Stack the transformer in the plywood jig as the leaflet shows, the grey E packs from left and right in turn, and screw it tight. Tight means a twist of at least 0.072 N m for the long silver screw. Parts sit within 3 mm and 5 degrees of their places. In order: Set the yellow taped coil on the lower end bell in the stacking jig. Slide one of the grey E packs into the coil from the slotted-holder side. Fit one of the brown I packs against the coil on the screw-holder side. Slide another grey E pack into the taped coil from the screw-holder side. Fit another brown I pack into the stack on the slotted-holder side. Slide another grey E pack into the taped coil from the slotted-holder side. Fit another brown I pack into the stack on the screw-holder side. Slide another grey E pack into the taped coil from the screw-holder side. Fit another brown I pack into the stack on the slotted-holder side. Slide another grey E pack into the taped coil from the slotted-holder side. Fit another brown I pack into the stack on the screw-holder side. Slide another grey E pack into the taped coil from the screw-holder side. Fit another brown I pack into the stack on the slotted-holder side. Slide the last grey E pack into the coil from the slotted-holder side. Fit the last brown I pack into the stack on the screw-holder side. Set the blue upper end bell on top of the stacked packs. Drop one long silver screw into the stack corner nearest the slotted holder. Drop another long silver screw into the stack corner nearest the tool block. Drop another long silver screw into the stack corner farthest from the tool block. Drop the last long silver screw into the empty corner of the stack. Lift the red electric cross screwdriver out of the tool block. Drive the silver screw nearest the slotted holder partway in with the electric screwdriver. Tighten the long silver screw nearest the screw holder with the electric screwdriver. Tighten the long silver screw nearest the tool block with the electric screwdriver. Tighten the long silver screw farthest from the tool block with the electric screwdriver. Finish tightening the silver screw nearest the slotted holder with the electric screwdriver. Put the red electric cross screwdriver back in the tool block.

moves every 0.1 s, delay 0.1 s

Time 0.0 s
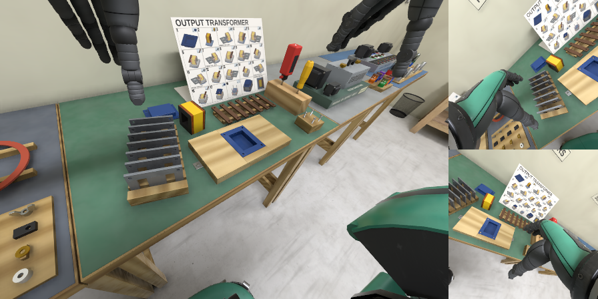C546 R562515329500600500456500590096t515488623i521606624m504606625r487607622l472604602e621502248 L474523307500600499543500410096t515512623i521394624m504394625r487393622l472396602e411491243 E473534

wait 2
R501501503500500501500
R501503508500501503500e503507508
R502505513499501505500e505513515
R502508519499501506500e505516520
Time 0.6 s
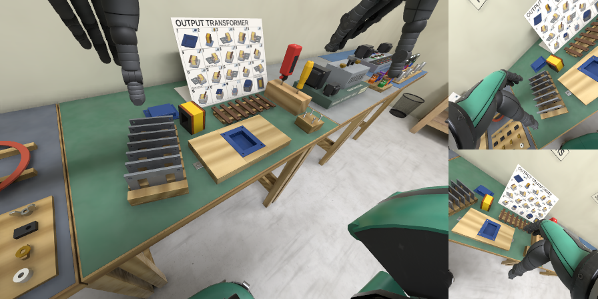C546 R562517332496600500457499590096t515488623i521606624m504606625r487607622l472604602e622505251 L474523307500600499543500410096t515512623i521394624m504394625r487393622l472396602e411491244 E473534

R500512524499501506500e504519525
R496515529498501507500e503522530
R492519532498501508500e501526535
R487522535497501508500e497528540
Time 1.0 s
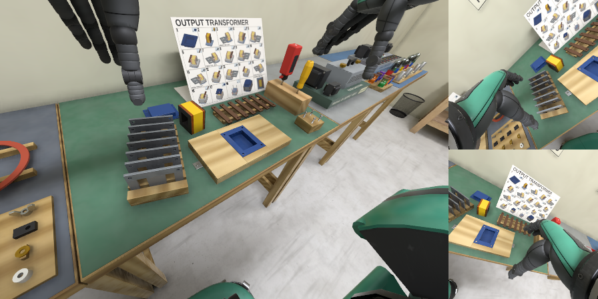C546 R560523344485599497458497591096t515488623i521606624m504606625r487607622l472604602e623515264 L474523307500600499543500410096t515512623i521394624m504394625r487393622l472396602e411491244 E473534

R480526537497501506500e492527543
R471529538496500505500e487526546
R462530538497499503500e481524548
R454530535497499501500e475521549
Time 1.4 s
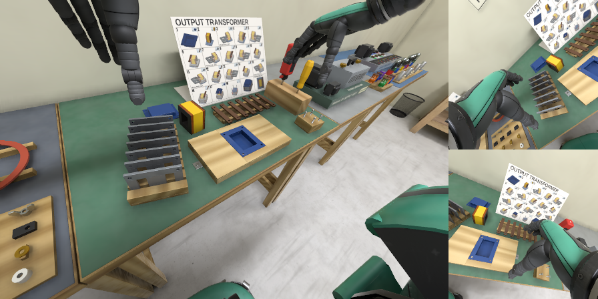C546 R548535360478597491458499591096t515488623i521606624m504606625r487607622l472604602e617526283 L474523307500600499543500410096t515512623i521394624m504394625r487393622l472396602e411490243 E473534

R448531531498498499500e470518547
R443528527499497498500e466511543
R440526522501497496500e462508540
R439522517502497495500e461505535
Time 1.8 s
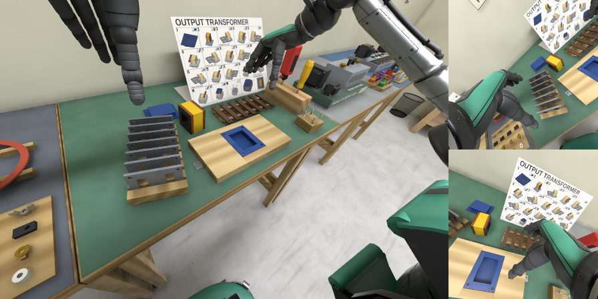C546 R524547371481597487454503589096t515488623i521606624m504606625r487607622l472604602e603532303 L474523307500600499543499410096t515512623i521394624m504394625r487393622l472396602e411490243 E473534

R440519511503496494500e459501531
R443515507505496493500e460499526
R448512504506497493500e462496521
R455509502506497493500e465496517
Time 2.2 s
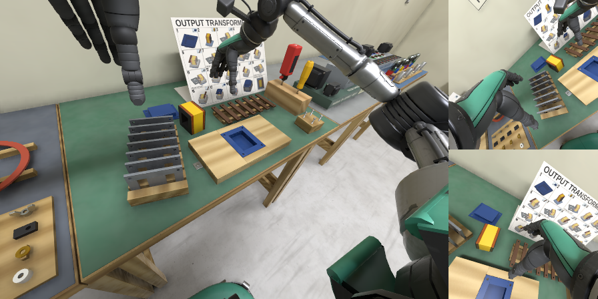C546 R500555376492599492450503586096t515488623i521606624m504606625r487607622l472604602e585532315 L474523307500600499543500410096t515512623i521394624m504394625r487393622l472396602e411491244 E473534

R462506501506498495500e472495512
R470505500505498496500e476495509
R478502499504498497500e482496506
R487501498503499498500
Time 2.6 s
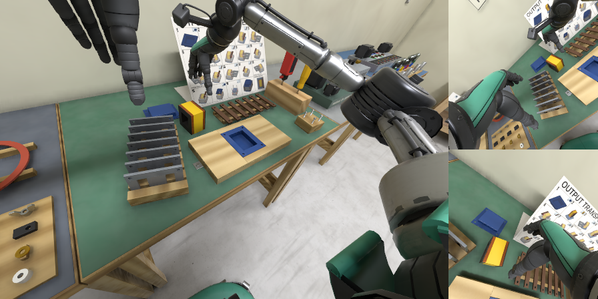C546 R487557376499600498447501585096t515488623i521606624m504606625r487607622l472604602e574530319 L474523307500600499543500410096t515512623i521394624m504394625r487393622l472396602e411491243 E473534

R495501499
hold
R500499500
hold
hold
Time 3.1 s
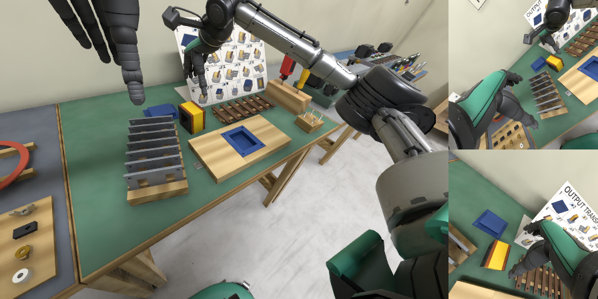C546 R485557376500600500447500585096t515488623i521606624m504606625r487607622l472604602e573530319 L474523307500600499543500410096t515512623i521394624m504394625r487393622l472396602e411491244 E473534

hold
B499499501
B496493507
B489484518
B483474530
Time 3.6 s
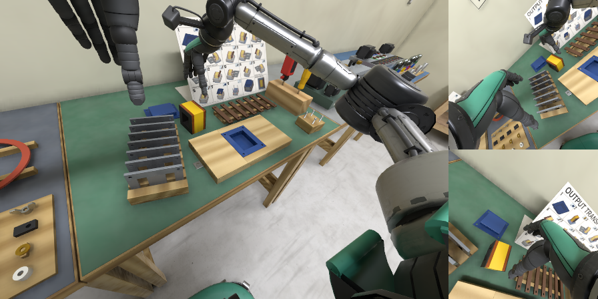C546 R486558376500600500447500585096t515488623i521606624m504606625r487607622l472604602e575529319 L474523307500600499543499410096t515512623i521394624m504394625r487393622l472396602e412490243 E473534

B479468536
L504498498 B478466538
B479469535
B484476528
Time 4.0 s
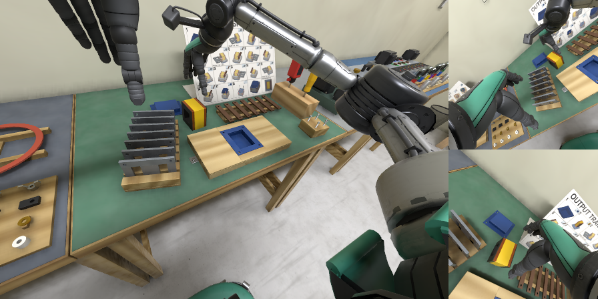C546 R485557376499600500447500585096t515488623i521606624m504606625r487607622l472604602e573530319 L474523307499600499543500410096t515512623i521394624m504394625r487393622l472396602e410491244 E473534

B491486516
hold
R497501501
hold
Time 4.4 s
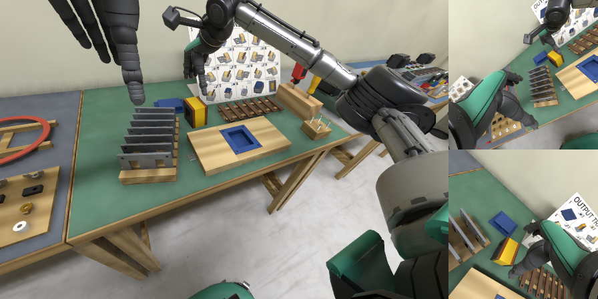C546 R486558376500600500447500585096t515488623i521606624m504606625r487607622l472604602e573530319 L474523307500600499543500410096t515512623i521394624m504394625r487393622l472396602e411490243 E473534

hold
hold
hold
hold
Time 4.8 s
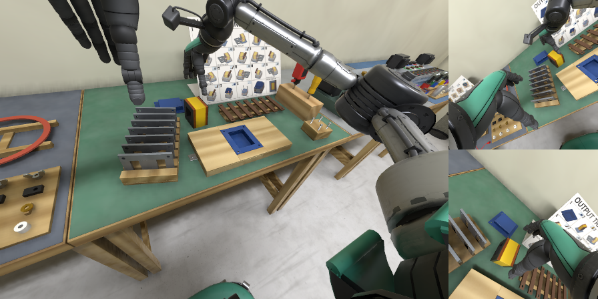C546 R485557376500600500447500585096t515488623i521606624m504606625r487607622l472604602e573530319 L474523307500600499543500410096t515512623i521394624m504394625r487393622l472396602e411491244 E473534

hold
hold
hold
E507502
E530509
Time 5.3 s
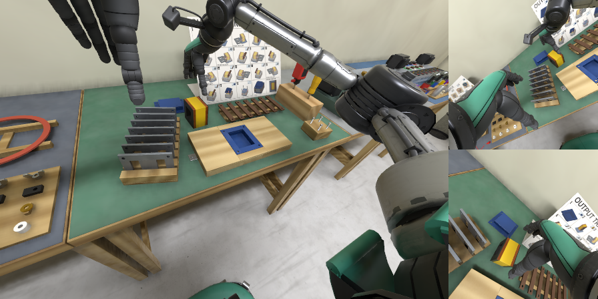C546 R486557376500600500447500585096t515488623i521606624m504606625r487607622l472604602e574530319 L474523307500600499543500410096t515512623i521394624m504394625r487393622l472396602e411490244 E473534

E561518
E586526
E593528
E577523
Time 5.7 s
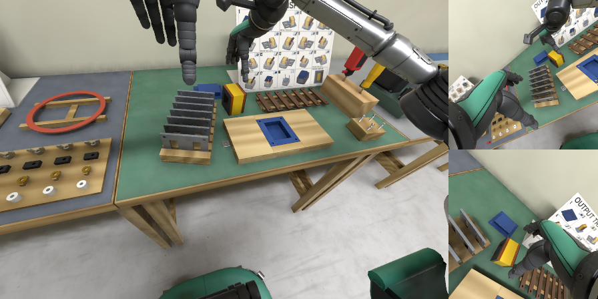C553 R529556375500600500474500597096t515488623i521606624m504606625r487607622l472604602e597528295 L498521313499600499515500401096t515512623i521394624m504394625r487393622l472396602e419489271 E491539

hold
hold
hold
hold
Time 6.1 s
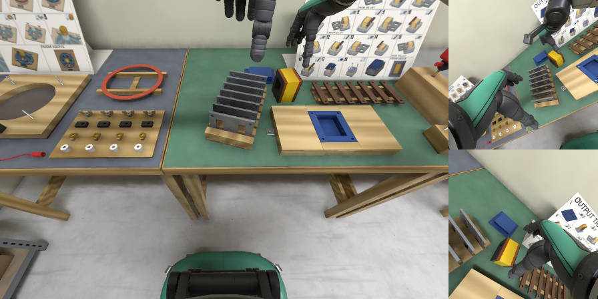C556 R552555370500600500489500599096t515488623i521606624m504606625r487607622l472604602e606527281 L511520313499600500500500400096t515512623i521394624m504394625r487393622l472396602e427488284 E500542

hold
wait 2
R500508500t500503501i500497501m500496500r500496500l500497501
R500517501t500508502i500496501m500498500
R500521502500500499500t500502501i500499501m500498500r500499500l500499500
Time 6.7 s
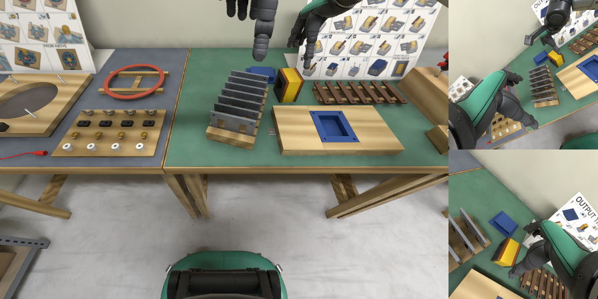C556 R552558370500600500489500599096t515491624i521603625m504604625r488603622l472602603e606528280 L511520313499600500499500400096t515512623i521394624m504394625r487393622l472396602e427488284 E500542

R500518502t500507502i500496501m500497500r500499500l500500501
R499512500t500498499i500499500m500498500l501498501
Rm500499500r500499500
Rt500497499i500504499l500499501
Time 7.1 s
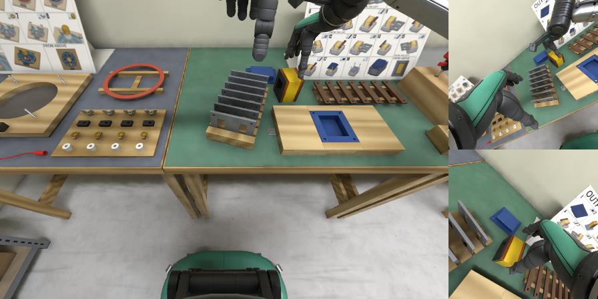C556 R552564370500600500489500599091t515493624i521597627m504602625r488603622l473600604e606530280 L511520313499600500499499400096t515512623i521394624m504394625r487393622l472396602e427488284 E500542

hold
Ri500504499
Rl500501499
hold
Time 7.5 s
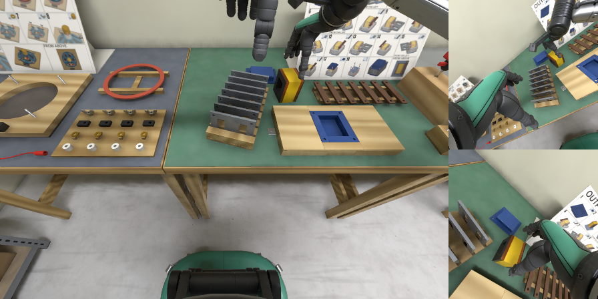C556 R552564370500600500489500599095t515492624i521602626m504602625r488603622l472600605e606530280 L511520313499600500499500400096t515512623i521394624m504394625r487393622l472396602e427488284 E500542

hold
R500502500
R499505499501499500500
R499510499
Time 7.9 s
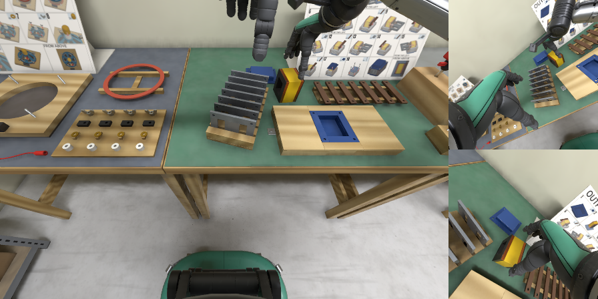C556 R552565370500600501489499599095t515492624i521602626m504602625r488603622l473598605e606531280 L511520313499600500499500400096t515512623i521394624m504394625r487393622l472396602e427488284 E500542

R499514498
R499517499
R499518499501499500500
R500516499
